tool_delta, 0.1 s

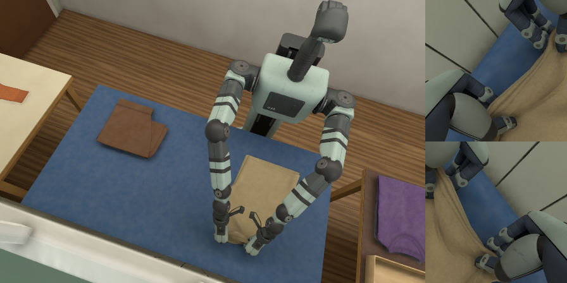R 136 1152 79, 13 99 -2, -7 -1 -100, 4, tips 15 22 104, 18 40 105, 4 38 106, -11 39 102. L 233 1160 45, -11 99 7, 53 -1 85, 2, tips 14 -21 104, 17 -36 103, 3 -36 104, -10 -38 102. Base. Camera 1175, 7 91 42, 100 -7 0

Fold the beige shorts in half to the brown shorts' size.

R501499489500500500496t503541478i496476485m501488492r500500500 L500502493500500500498t504460480i497519487m502509494r500501499 B500500500
